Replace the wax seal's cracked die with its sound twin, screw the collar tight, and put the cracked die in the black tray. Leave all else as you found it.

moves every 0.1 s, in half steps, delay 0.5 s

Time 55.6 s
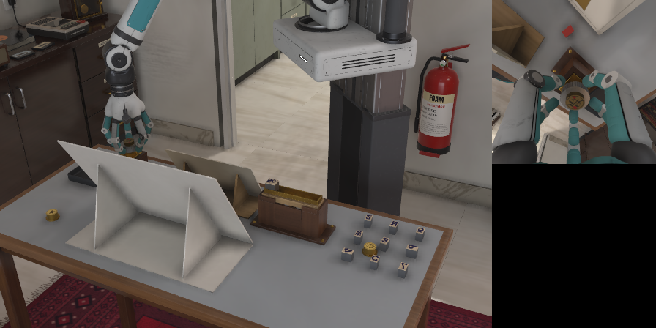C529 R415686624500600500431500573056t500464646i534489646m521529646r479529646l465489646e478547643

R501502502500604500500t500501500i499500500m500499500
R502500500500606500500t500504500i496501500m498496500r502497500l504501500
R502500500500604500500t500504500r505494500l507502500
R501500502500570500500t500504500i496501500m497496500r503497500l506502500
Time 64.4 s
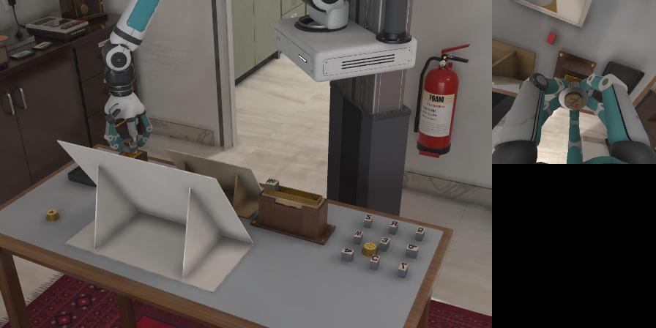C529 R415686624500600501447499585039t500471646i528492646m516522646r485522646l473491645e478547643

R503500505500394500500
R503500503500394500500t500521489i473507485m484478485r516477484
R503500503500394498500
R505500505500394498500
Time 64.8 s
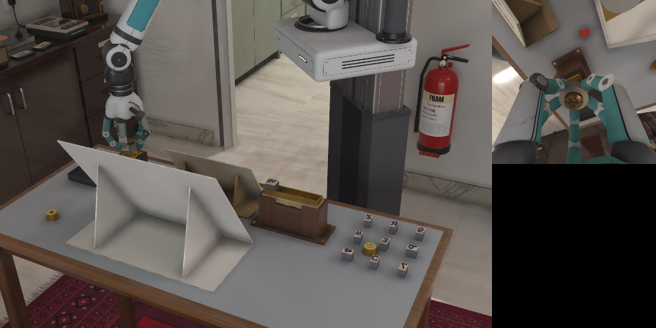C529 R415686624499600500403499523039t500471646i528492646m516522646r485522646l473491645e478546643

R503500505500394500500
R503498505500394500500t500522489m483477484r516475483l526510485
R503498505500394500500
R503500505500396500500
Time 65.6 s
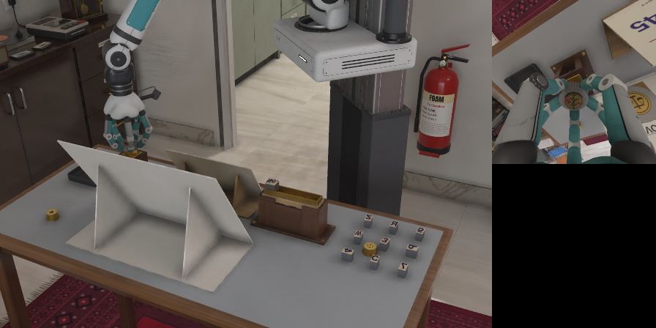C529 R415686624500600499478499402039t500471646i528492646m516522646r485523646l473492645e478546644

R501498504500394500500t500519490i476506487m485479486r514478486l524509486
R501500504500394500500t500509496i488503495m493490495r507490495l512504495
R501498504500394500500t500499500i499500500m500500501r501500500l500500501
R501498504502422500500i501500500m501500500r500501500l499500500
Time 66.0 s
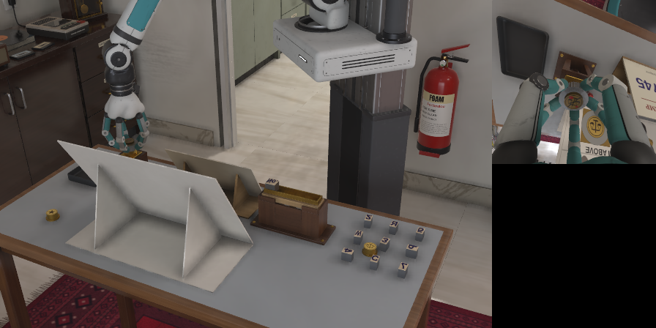C529 R415686623500600500553500415039t500471646i528492645m516522646r485523646l472492645e478546643

R501500504502464500500m501500500
Rt500500499i501500499m501500499r501500499
Rt500499499i501499499m501501499r500501499l500500499
Rt500496500i504498500m503503499r499503499l497500499
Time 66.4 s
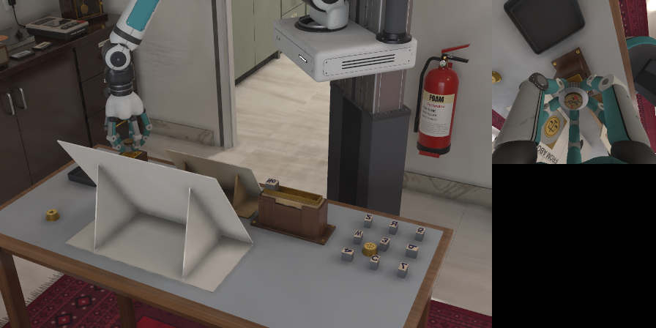C529 R415686624501600500597499477041t500470646i528492646m516523646r484523646l472491646e478547643

Rt500496500i503499500m502503500r499503499
R501500502498502500500t500498500l497500499
R500500502498534500500m501502500r498502500l499499500
R500502502500576500500i501499501m501502501r498502501l500499501
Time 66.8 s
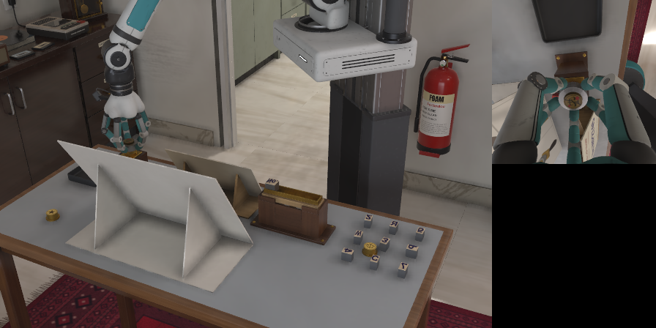C529 R415686624500600501600500503045t500469646i530492646m517524646r482525646l470490646e478547643

R501502502500600500500t500499501m502502501r498501501l500499501
R502500500500606500500i501498501
R502500500500606500500
R501500502500606500500
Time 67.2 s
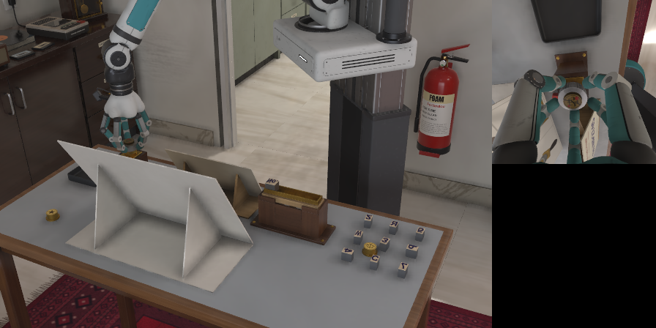C529 R415685624501600500600499500051t500465646i532491645m519527646r481528645l467490645e478546643

R501502502500606500500
R501502502500606500500l499500501
R501502502500606500500i501500500
R500500502500606500500
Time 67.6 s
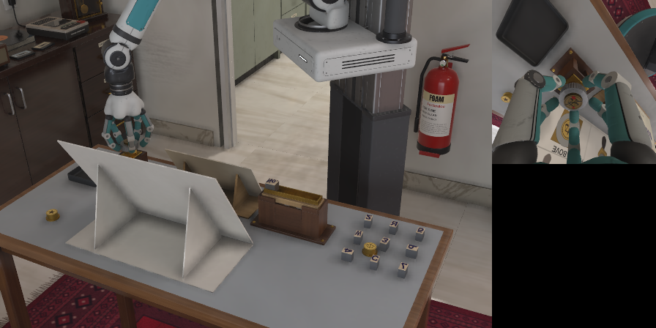C529 R415685624501600500574499433055t500464647i534489646m521529647r479529646l466489646e478547644

R500500502500604500500
R502500500500604500500
R502500500500606500500
R501500502500606500500
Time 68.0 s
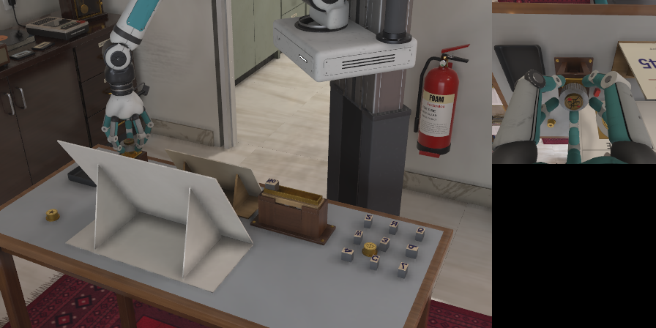C529 R415686624500600500505499400055t500464647i534489646m521529647r479529646l466489647e478546644

R501502502500606500500
R501502502500606500500
R501500502500606500500
R501500502500606500500
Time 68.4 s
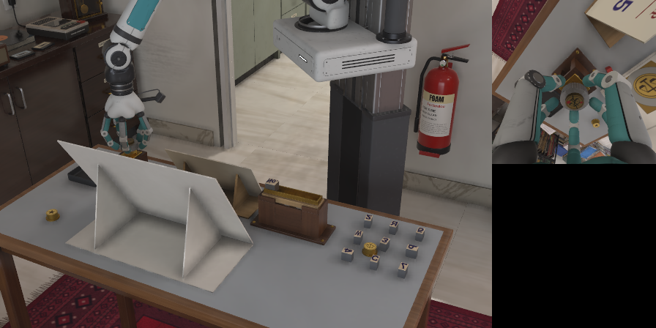C529 R415686624500600500433500426055t500464647i534489647m521529647r479529646l465489647e478546644

R501500502500606502500
R500502500500604502500
R502502500500604500500
R501502502500606500500
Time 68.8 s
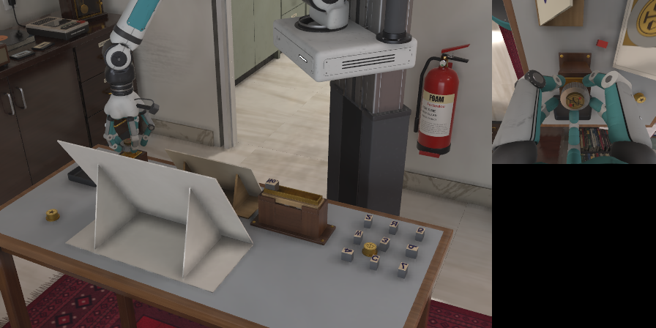C529 R415686624500600500400500495055t500464647i534489647m521529647r479529646l465489647e478546643

R501500502500606500500
R501500502500606500500
R501500502500606502500t500501500l501500500
R501502502500606502500t500505500i497501500m498497500r502497500l505501500
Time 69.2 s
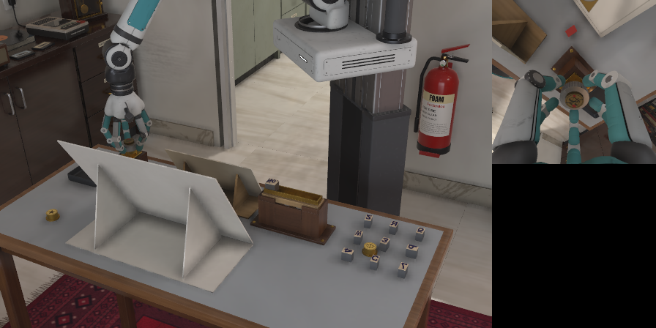C529 R415686624499600500426499567055t500464647i534489647m521529647r479529646l465489647e479546643

R501500502500606500500t500506500i495502500m497496500r503496500l506502500
R500500502500582500500t500506500m497496500l506502500
R500500502500540500500t500501499i495501500m497496500r503496500l506502499
R501502502t500500499i495501500m497496500r503496500l501500499
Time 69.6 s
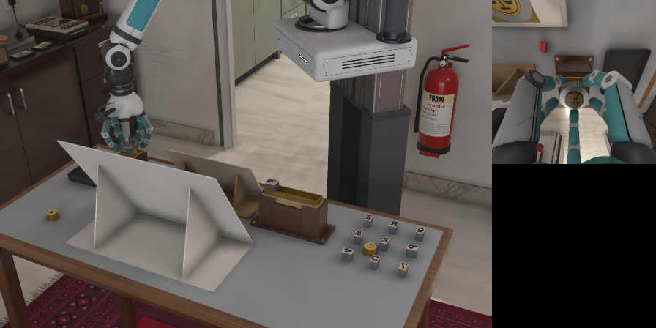C529 R415686624500600501495499600055t500464647i534489647m521529647r479529646l465489647e478546643

Rt500508497i493502497m496494497r504494497l508502496
Rt500518493i481507491m489484491r511484491l521506490
R501502502500476500500t500526487i471510482m483476482r518476482l532510481
R501500502500434500500t500526486i470510481m482475481r518475481l532510480
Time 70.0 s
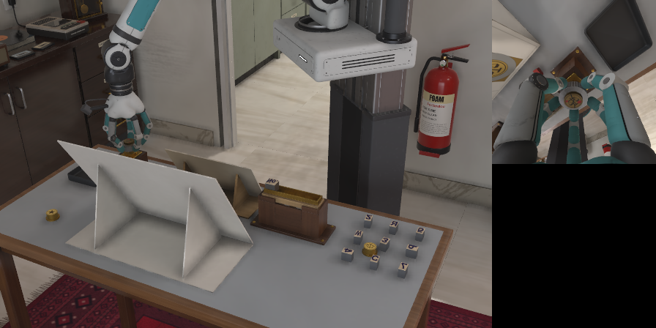C529 R415685624500600501557499582046t500469647i530490647m518525647r482525646l470491647e478547643

R501500502500406500500t500523488i472508483m484476483r517476483l530510482
R503498503498396500500m484477484r516477484l529510483
R503498503498394500500t500522489i473507484
R501498504500394500500
R503498503500394500500m485477484r515477484
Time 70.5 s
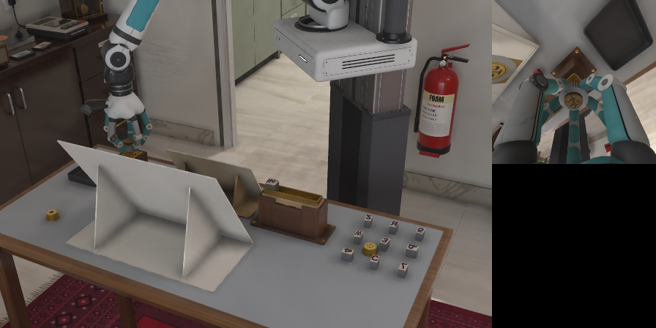C529 R415686624500600501553499585041t500471646i527492646m516523646r484523646l473491646e478547643

R503500503500394500500
R503500503500394500500i473506484r515477485l528510484
R503498505500394500500
R503498505500394500500
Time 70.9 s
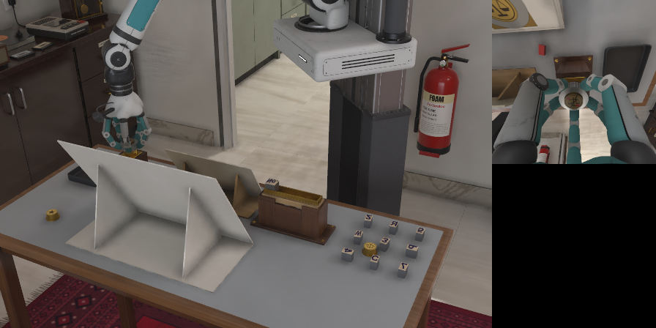C529 R415686624500600500482500598040t500471646i527492646m516522646r484523645l473491646e478546643

R503500503500394500500
R503500503500394500500
R503500503500394500500
R503500505500394500500
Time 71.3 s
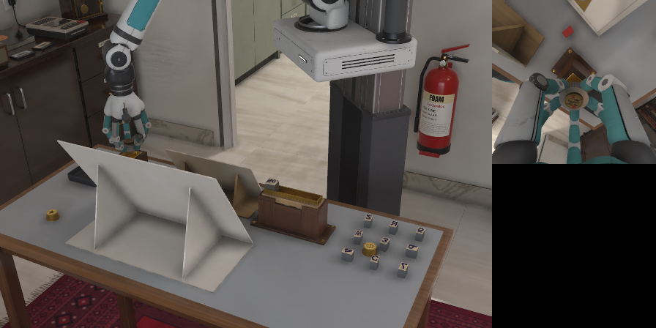C529 R415686624500600500418500557040t500471646i527492646m516522646r484523645l473491646e479546643

R503500505502394500500
R503500505502394500500
R503500505500394498500m485477485r514476485
R503500505500394498500
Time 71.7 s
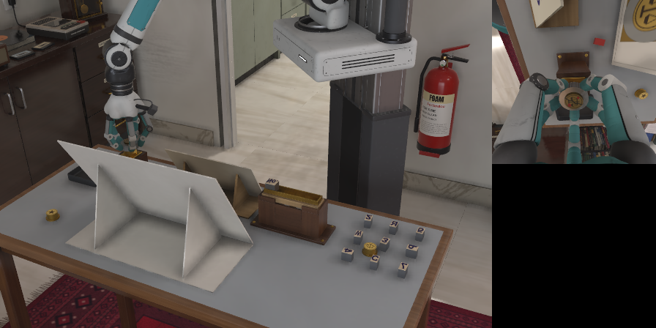C529 R415686624499600499402499482040t500471646i527492646m516522645r484523645l473491646e479546644

R503500505500394500500
R503500505500394500500
R501500504502396500500
R501500504502394500500
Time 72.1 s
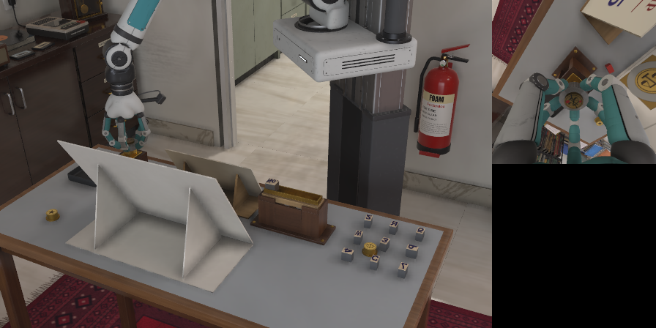C529 R415685624499600500444499417040t500471646i527492646m516523645r484523645l473492646e479546644

R501498504500394500500
R501498504500394498500t500521490i473505485m486477485r514476485l527510484
R501498504500394500500t500513495i483503492m491485492r509485492l517506492
R501498504500394500500t500502499i497501499m498497499r502497499l503501499
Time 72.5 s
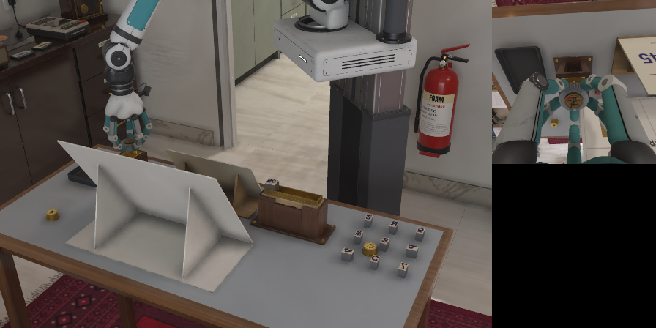C529 R415685624500600499519499402040t500471646i527492646m516523646r484523645l473491646e479546644

R501500504500408500500t500500499i501500500m500501500r500501500l500501500
R501500504500446500500t500500499m501500500l500501500
Rt500500499m501500500r501500500l500500499
Rt500499500i501499500m501500500r500500499
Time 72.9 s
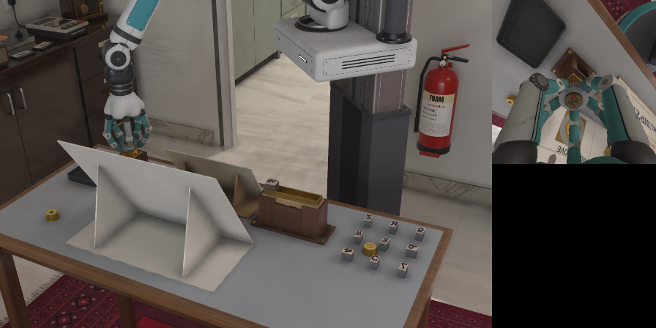C529 R415685624500600500583500444040t500471646i527492646m516523645r484523646l473491646e478546643

Rt500496500i504498499m503503499r498503499l498500499
Rt500496500i504499499l497500499
Ri503499500m502503500
R502500500500520500500t500499500
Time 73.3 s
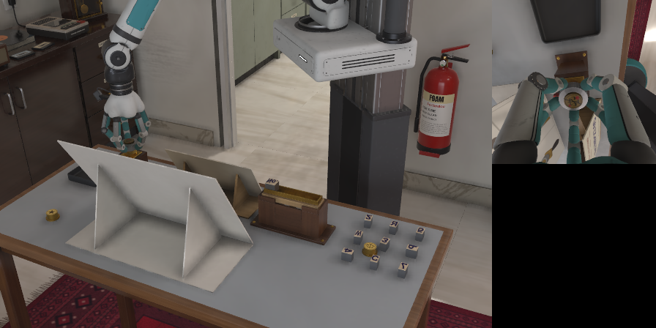C529 R415685624500600500600500503044t500469646i529492646m516524646r482525646l471490647e478546644

R500500500500560500500i501499501m501501501r499501501l499499501
R500500502500592500500i501499501m501501501l499499501
R501502502500604500500i501499501m502501501
R501502502500606500500
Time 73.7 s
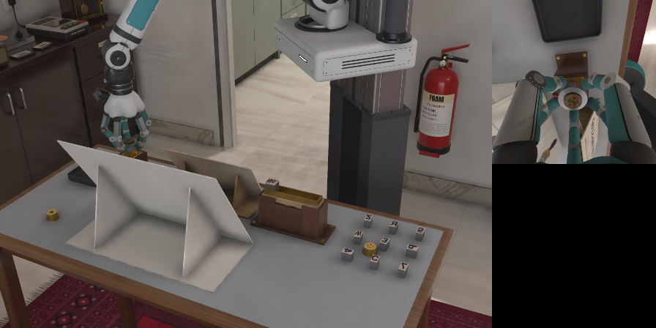C529 R415685624500600500600500503050t500466646i531491645m518526645r481527645l468490646e478546644

R501500502500606500500m501501500
R501500502500606500500t500499500r499500500
R501500502500606500500
R502502500500606500500
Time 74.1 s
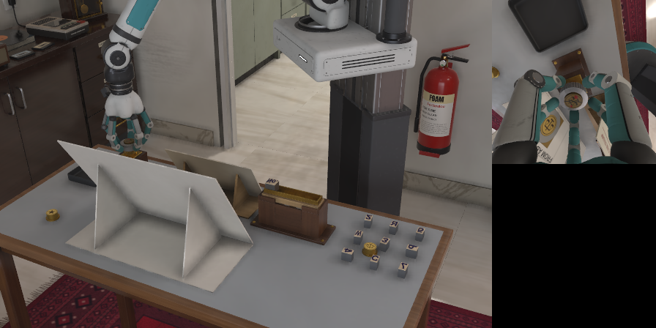C529 R415685624501600500594499465053t500465646i533490646m520528646r480529646l466489646e478546644

R502502500500606500500
R501502502500606500500
R500500502500606500500
R500500502500604500500
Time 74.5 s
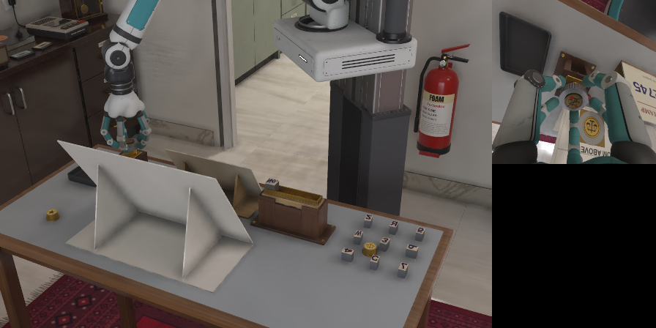C529 R415685624500600500541500409055t500464646i534489647m521529647r479529646l466489646e479546644

R501500502500604500500
R501502502500606500500
R501500502500606502500
R501500502500606502500
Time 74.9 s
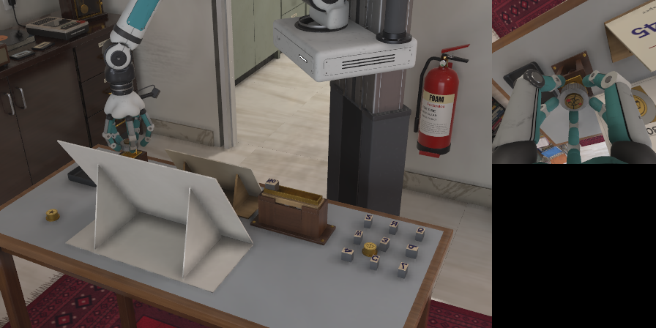C529 R415685624500600500464500407056t500464646i534489647m521529647r479529646l466489646e479546644

R502500500500606500500
R502502500498606500500
R501502502500606500500
R501500504500606500500
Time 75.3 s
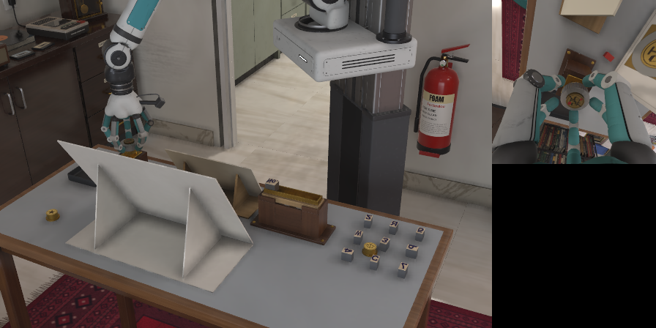C529 R415685624500600500409500459056t500464646i534489647m521529647r479529646l466489646e479546644

R501500502500604500500
R501502502500604502500
R500502500500606502500
R500500500500606500500
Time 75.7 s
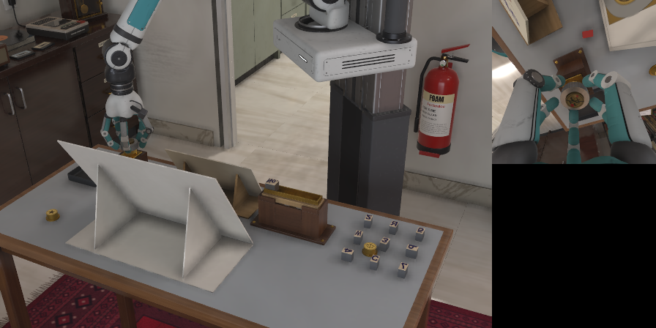C529 R415685624500600500407500536056t500464646i534489647m521529647r479529646l466489646e479546643

R501500502500606500500t500501500i498501500m499498500r501499500l502501500
R501502502500606500500t500505500i495501500m497496500r503497500l504502500
R501500502500596500500t500508500i495501500l504502500
R501500502500558500500t500504500i495501500m497496500r503497500l505501500
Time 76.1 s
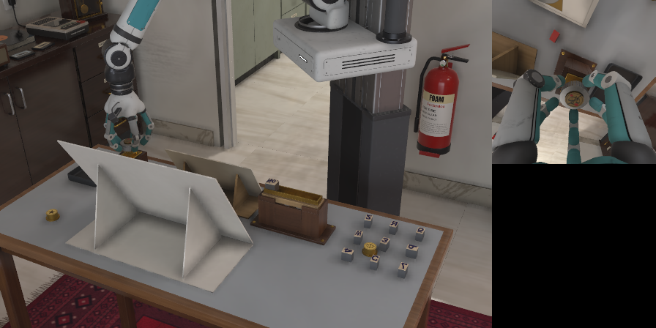C529 R415685624500600501459499591056t500464646i534489647m521529647r479529646l466489646e479546643

Rt500499500i495502500m497496500r503497500l505501500
Rr502496500
Rt500502499i498501499m499499499r500499499l502500499
R501502502500490500500t500513495i484505492m491487492r509488493l516505492
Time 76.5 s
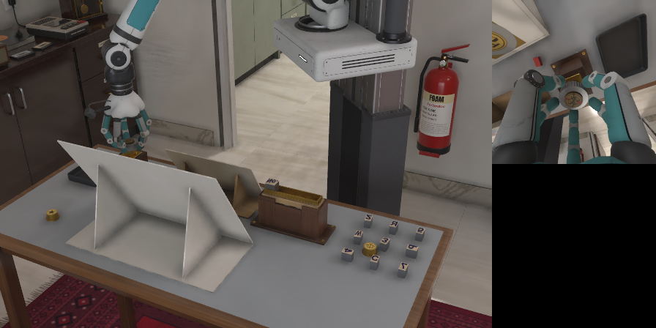C529 R415685624500600501536499593053t500465646i532490647m520527647r480528646l468490647e479546643

R501502502500452500500t500521491i473509484m484478485r516479486l527509485
R501500502500414500500t500521490i471509483m484477484r516478485l528510483
R501500502498398500500t500519491i473508485m485479486r515480487l526509485
R501500502498394500500t500518492i475507486m486480487r514482488l524509487
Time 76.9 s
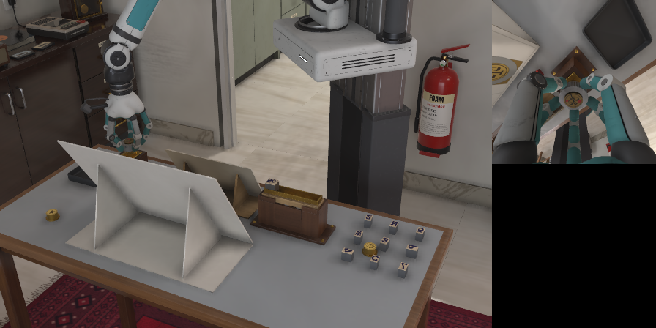C529 R415685624500600501558499581045t500467646i528490647m517524647r482524647l471491647e479546643

R501500502500394500500t500517493i475507487m486481488r514482489l523508488
R503500503500394500500i476507487r514483489
R503500503500394500500
R503500503500394500500t500516492l522508488
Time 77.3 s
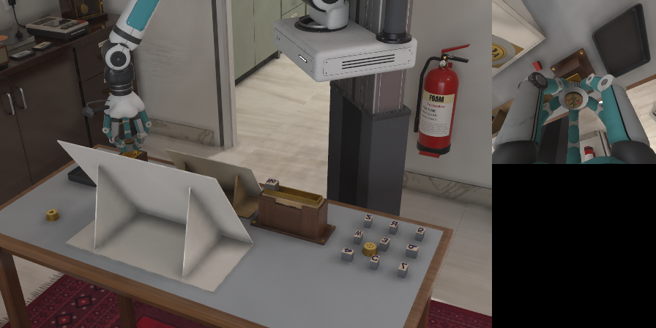C529 R415685624500600501528499596041t500470646i527492646m516522645r483522645l473491646e479546643

R503500503500394500500i476506488m487482489
R503500503500394500500
R503500505500394500500
R503500505500394500500
